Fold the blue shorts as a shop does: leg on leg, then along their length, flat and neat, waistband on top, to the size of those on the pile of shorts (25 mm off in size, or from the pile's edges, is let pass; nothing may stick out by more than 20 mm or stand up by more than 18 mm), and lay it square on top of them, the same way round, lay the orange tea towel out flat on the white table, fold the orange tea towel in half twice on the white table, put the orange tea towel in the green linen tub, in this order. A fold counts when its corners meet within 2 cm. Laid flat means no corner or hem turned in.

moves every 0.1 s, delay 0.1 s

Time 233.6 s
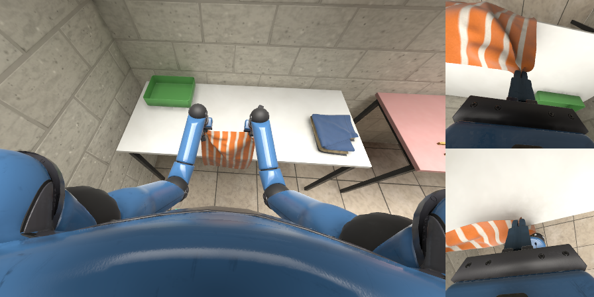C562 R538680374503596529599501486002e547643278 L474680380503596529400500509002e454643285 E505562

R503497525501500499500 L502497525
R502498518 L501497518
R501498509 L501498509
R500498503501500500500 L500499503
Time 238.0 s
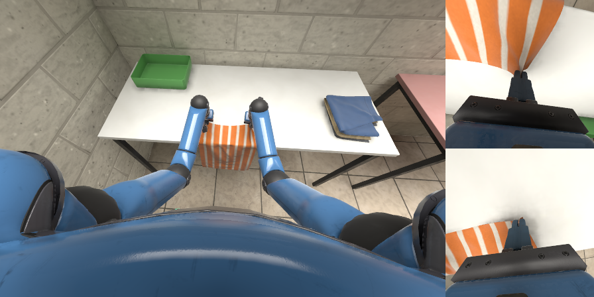C562 R539679385504595531599500486002e547637289 L475679390503595531400500509002e456638296 E505562

hold
hold
hold
hold
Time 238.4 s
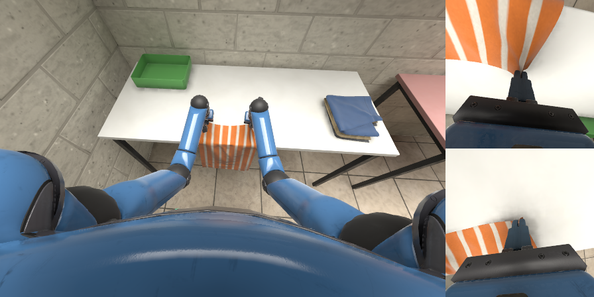C562 R539679385504595531599500486002e547637289 L475679390503595531400500509002e456638296 E505562

hold
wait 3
B502500500
B507500500
R500500500 B511500500
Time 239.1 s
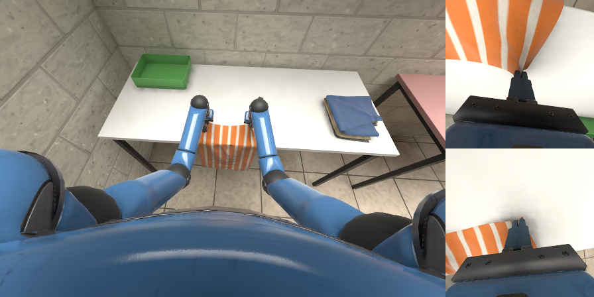C562 R539679385504595531599500486002e547637289 L475679390503595531400500509002e456638296 E505562

B515500500
B518500499
B522500499
B525500500
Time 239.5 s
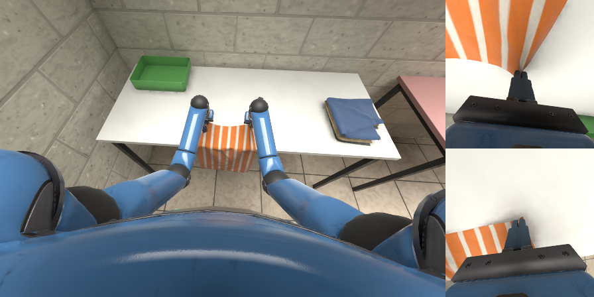C562 R539679385504595531599500486002e547637289 L475679390503595531400500509002e456638296 E505562

B527500500
B529500499
B531500499
B533500499
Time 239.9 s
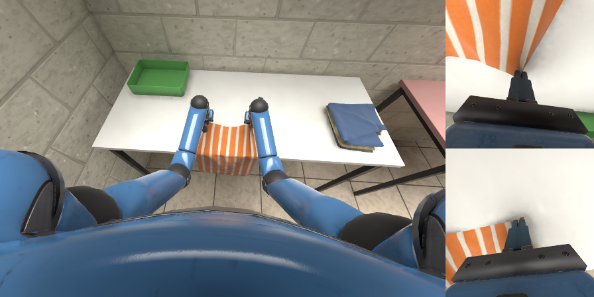C562 R539679385504595531599500486002e547637289 L475679390503595531400500509002e456638296 E505562

B533500499
B534500500
B534500500
B534500499
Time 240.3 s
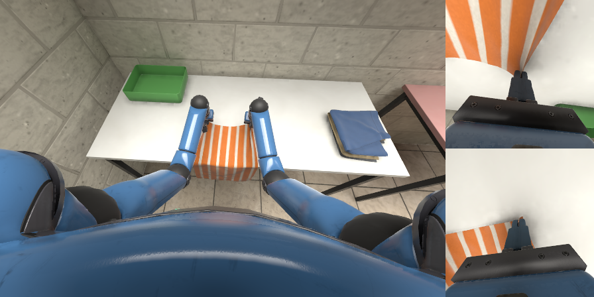C562 R539679385504595531599500486002e546637289 L475679390503595531400500509002e455638296 E505562

B533500499
B532500499
B530500499
B528500500
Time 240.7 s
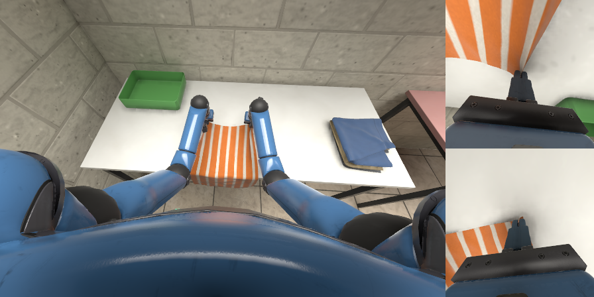C562 R539680385504595531599500486002e547637289 L475680390503595531400500509002e455638296 E505562

B526500500
B523500499
B519500499
B516500500
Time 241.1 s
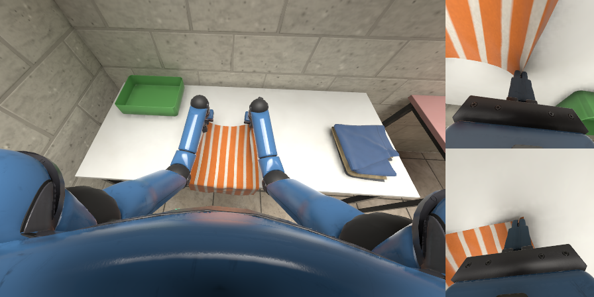C562 R539680385504595531599500486002e547637289 L475680390503595531400500509002e456638296 E505562

B513500500
B509500500
B505500500
hold
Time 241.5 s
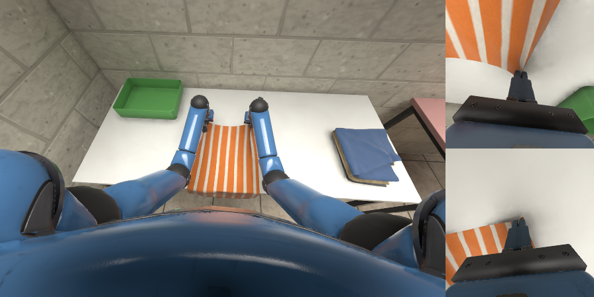C562 R539680385504595531599500486002e546637288 L475680390503595531400500509002e455638295 E505562

hold
hold
hold
hold
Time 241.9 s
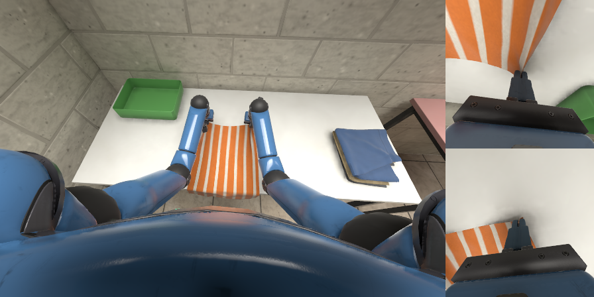C562 R539679385504595531599500486002e547637289 L475679390503595531400500509002e455638296 E505562

hold
hold
R500500506 L500500506
R501502514501500500500 L501502514501500500500
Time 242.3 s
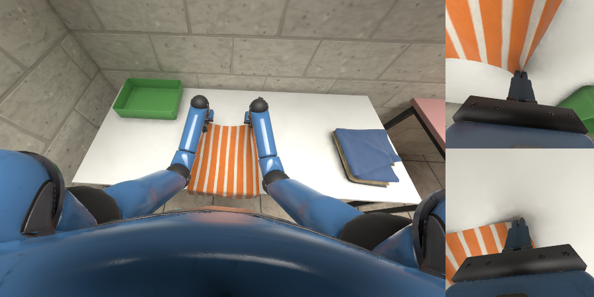C562 R539680385504595531599500486002e547637289 L475680390503595531400500509002e455638296 E505562

R502503521502500500500 L502503521502500500500
R502504525502500499500 L502504524502499500500
R502504526502499499500 L501503526502499500500
R502503526502499500500 L501503526502500500500
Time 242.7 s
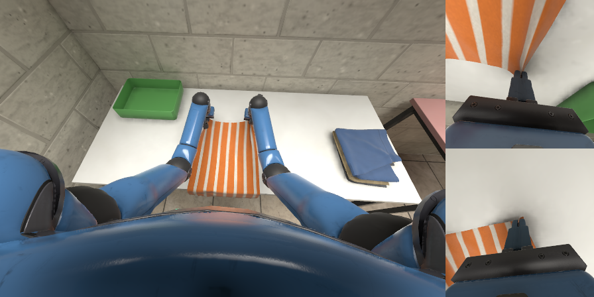C562 R539681393505595532599500486002e546633295 L476681399503595532400500508002e457634302 E505562

R502503525502500500500 L502503525503500500500
R502503525502500499500 L502503524
R502503523502500499500 L502503523502500499500
R502502521502500500500 L502503521502500499500
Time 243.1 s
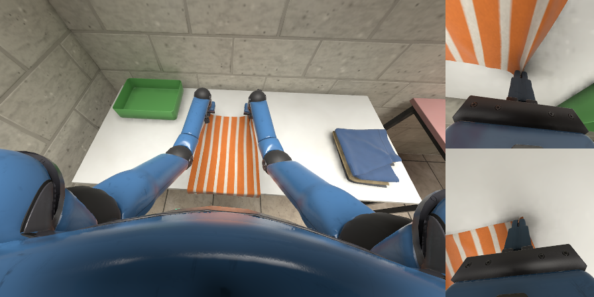C562 R540683405505594535599500487002e546625305 L477683410502594535400500508002e458627311 E505562

R502502517502500500500 L501502517
R501501512 L501501512501499500500
R500500506 L501500506
L500499501501500500500
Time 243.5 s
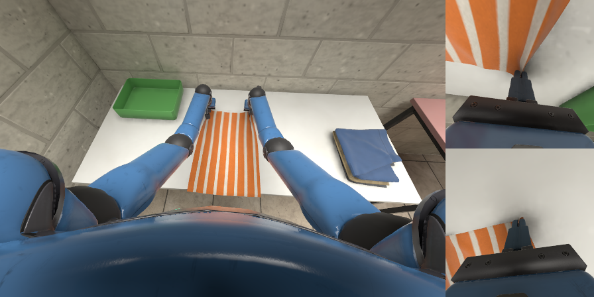C562 R541684412505593536599500487002e546617312 L477684418503593537400500508002e459620318 E505562

hold
hold
hold
hold
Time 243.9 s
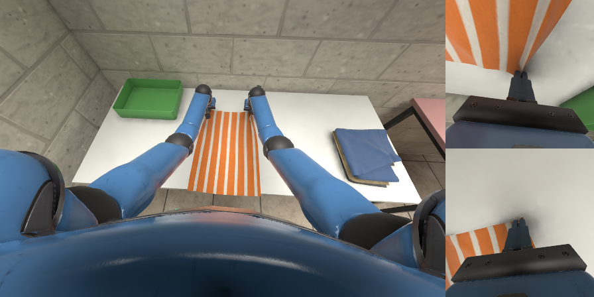C562 R541684413505593537599500487002e546616313 L477684418503593538400500508002e459620318 E505562

B501500500
B506500500
B513500500
B519500500
B521500500
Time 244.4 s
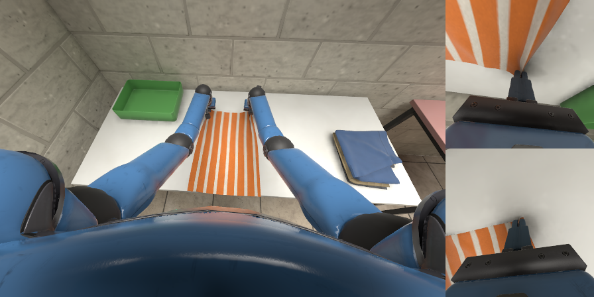C561 R541683414505593537599500487002e546617313 L477683419503592538400500508002e459620319 E505562

B520500500
B516500500
B510500500
hold
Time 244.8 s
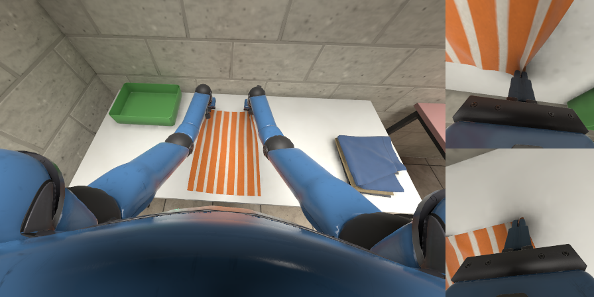C562 R541685412505593536599500487002e545616311 L477685418503593537400500508002e459620317 E505562

hold
hold
hold
hold
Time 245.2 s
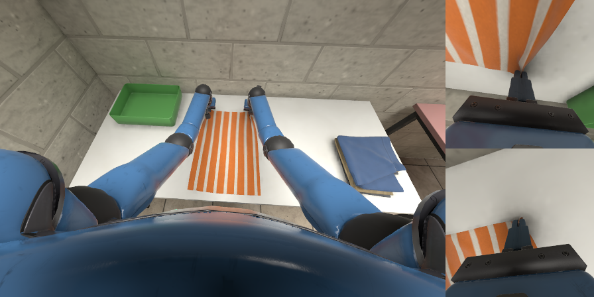C562 R541684413505593537599500487002e546616314 L477684419503593538400500508002e459620319 E505562

hold
hold
hold
R500501499 L500501499
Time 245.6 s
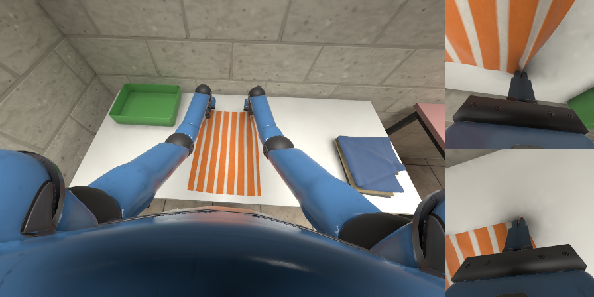C562 R541684413505593537599500487002e546616313 L477684418503593537400500508002e459620318 E505562

R500504500 L500504500
R500505500 L500505500
R500505500 L500505500
R500505500 L500505500
